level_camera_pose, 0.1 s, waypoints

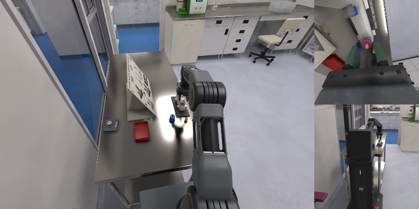R 165 596 651, 0 100 0, 100 0 -4, 38. Base. Head -10 45. Camera 721, 0 71 71, 100 0 0
R541649413500600500600500496038 B500500500 E500500

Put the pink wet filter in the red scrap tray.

R542654413500600500600500497038 E496498
